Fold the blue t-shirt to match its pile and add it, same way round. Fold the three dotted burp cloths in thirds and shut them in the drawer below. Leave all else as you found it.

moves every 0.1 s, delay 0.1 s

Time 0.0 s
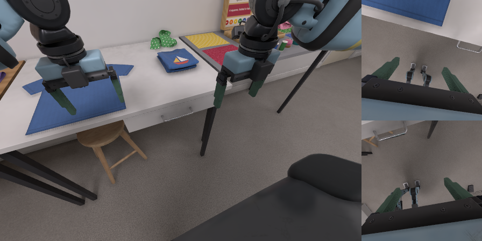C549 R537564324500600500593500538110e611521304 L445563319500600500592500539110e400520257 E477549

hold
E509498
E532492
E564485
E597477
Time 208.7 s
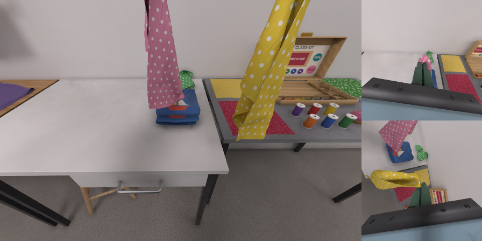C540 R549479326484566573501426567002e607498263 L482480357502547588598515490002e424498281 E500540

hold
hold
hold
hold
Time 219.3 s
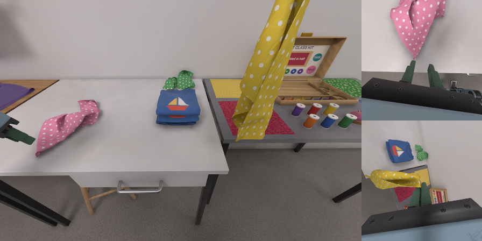C540 R549479326484566573501426567002e607498263 L390574322500595532596509474033e356542238 E500540

L541490520501517506500
L543492522501517506500
L543494522501517506500
L541496522501517506500
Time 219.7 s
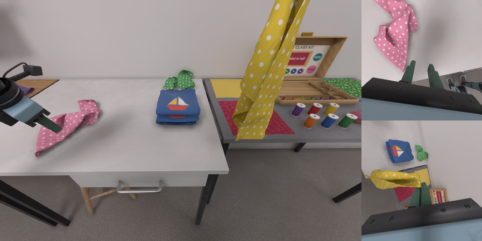C540 R549479326484566573501426567002e607498263 L409570330499594534584519450033e363542254 E500540

L537498522501517505500
L534500521502517504500
L532500521503518503500
L532500522504518503500e517498520
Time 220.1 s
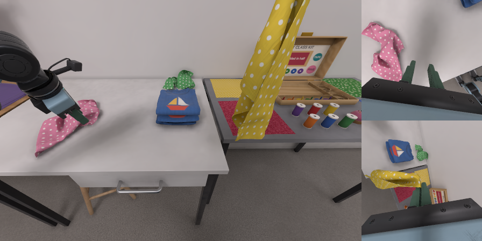C540 R549479326484566573501426567002e607498263 L425569340502593536567525430033e372542267 E500540

L531500523504517503500e519498520
L531499524504518503500e520498520
L530500524504518503500
L530501524503517503500
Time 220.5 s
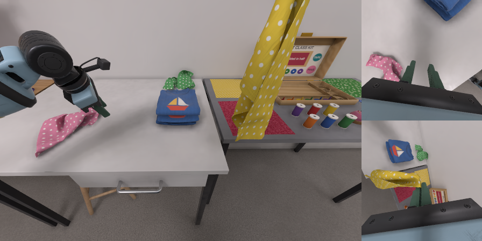C540 R549479326484566573501426567002e607498263 L438569350508591540544533416033e381541276 E500540

L530500525503517502500
L529500526504518502500
L528500526504517503500
L527500526504516503500
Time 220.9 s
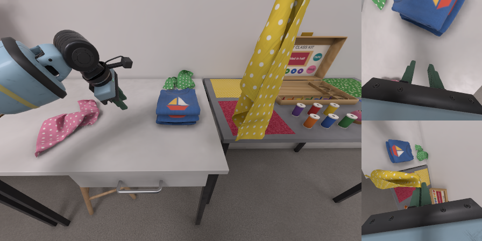C540 R549479326484566573501426567002e607498263 L452569361515590541519538409033e393541284 E500540

L523500523503514502500
L518500518503511502500
L512500512502508501500
L507500507501505501500
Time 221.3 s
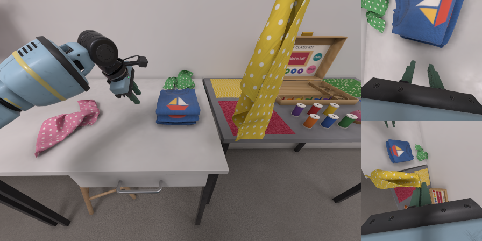C540 R549479326484566573501426567002e607498263 L460570369520589541501542409033e402541289 E500540

hold
hold
hold
L500500500
B501500500
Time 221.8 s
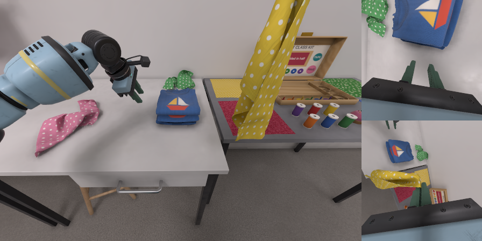C540 R549479326484566573500426567002e607498263 L461570370520589541500542409033e403541289 E500540

B507500500
B519500500
B532501500
B544501500
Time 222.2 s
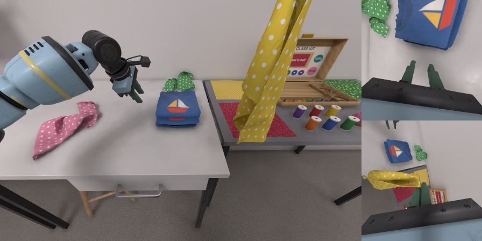C540 R549479326484566573501426567002e607498264 L461569370520589541500542409033e403541290 E500540

B553501501
B558501501
B561501500
B561501500
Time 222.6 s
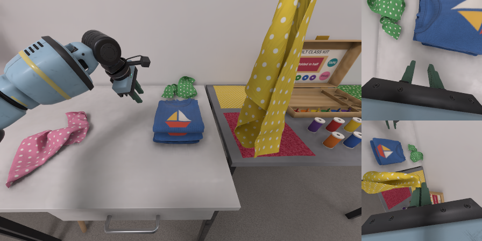C540 R549479326484566573501426567002e607498263 L461569370520589541500542409033e403541289 E500540

B557502500
B550501501
B541501501
B530501500
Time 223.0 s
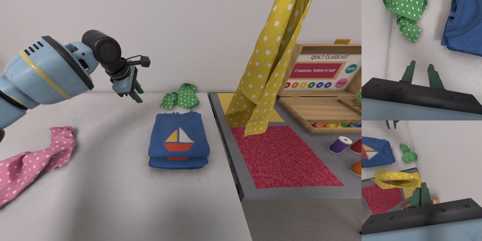C540 R549479326484567573500426567002e607498263 L461570370520589541500542409033e403541288 E500540

B517500500
hold
hold
hold
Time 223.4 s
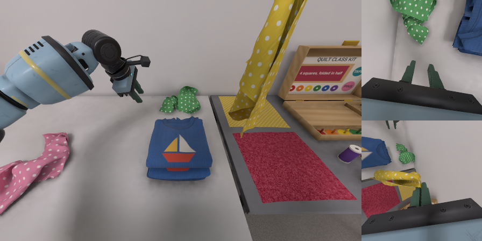C540 R549479326484566573501426567002e607498263 L461569370520589541500542409033e403541289 E500540

hold
hold
hold
hold
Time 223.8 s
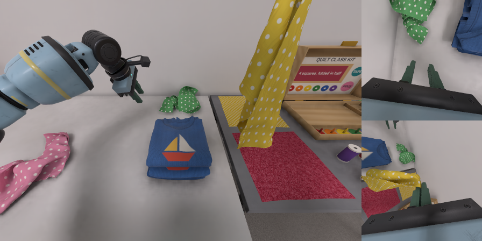C540 R549479326484566573501426567002e607498263 L461570370520589541500542409033e403541289 E500540

hold
hold
hold
hold
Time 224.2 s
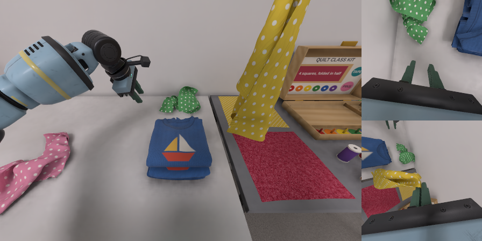C540 R549479326484566573501426567002e607498263 L461570370520589541500542409033e403541289 E500540

hold
hold
hold
hold
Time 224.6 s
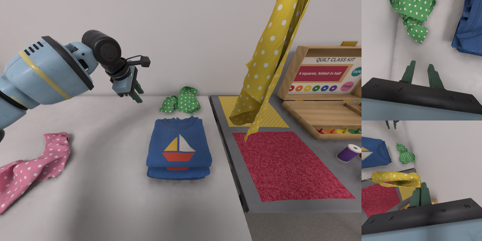C540 R549479326484566573501426567002e607498263 L461570370520589541500542409033e403541289 E500540

hold
hold
hold
hold
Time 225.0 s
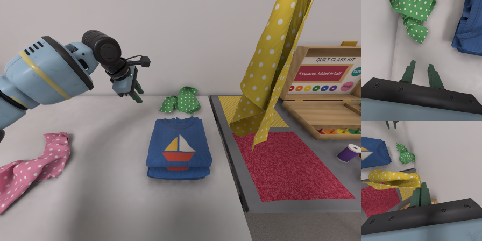C540 R549479326484566573501426567002e607498263 L461570370520589541500542409033e403541289 E500540

hold
hold
hold
hold
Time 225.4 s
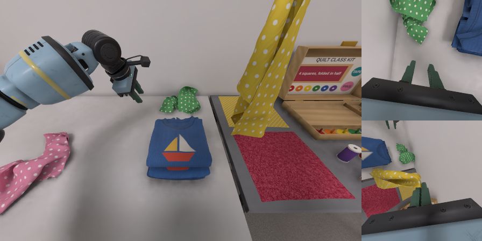C540 R549479326484566573501426567002e607498263 L461570370520589541500542409033e403541289 E500540

hold
hold
hold
hold
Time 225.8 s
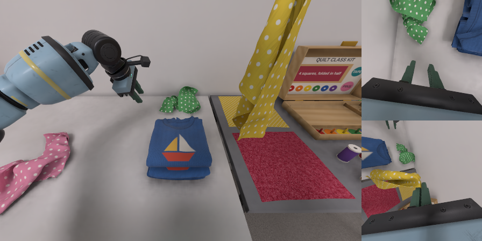C540 R549479326484566573501426567002e607498263 L461570370520589541500542409033e403541289 E500540

hold
hold
hold
hold
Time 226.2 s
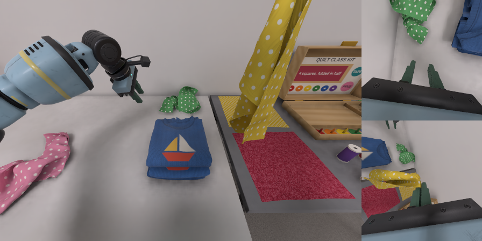C540 R549479326484566573501426567002e607498263 L461570370520589541500542409033e403541289 E500540

hold
hold
hold
hold
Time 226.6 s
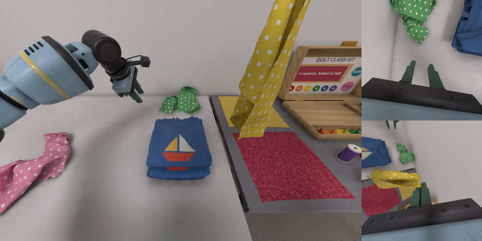C540 R549479326484566573501426567002e607498263 L461570370520589541500542409033e403541289 E500540

hold
hold
hold
hold
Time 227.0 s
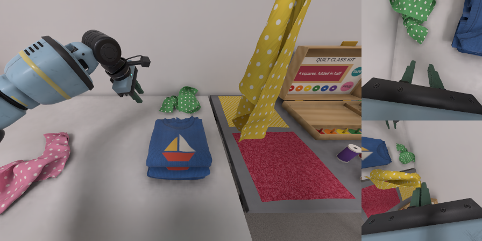C540 R549479326484566573501426567002e607498263 L461570370520589541500542409033e403541289 E500540

hold
hold
hold
hold
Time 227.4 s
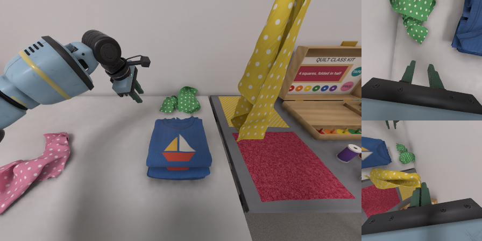C540 R549479326484566573501426567002e607498263 L461570370520589541500542409033e403541289 E500540

hold
hold
L500500501500501500506
L501500501501502501500
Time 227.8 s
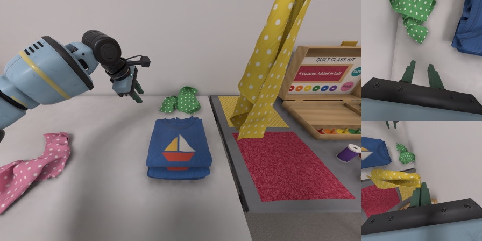C540 R549479326484566573501426567002e607498263 L461570370520589541499542409039e403541289 E500540

L502501502501504502500
L503501503501506504500
L504501505502508505500
L505502506503510505500
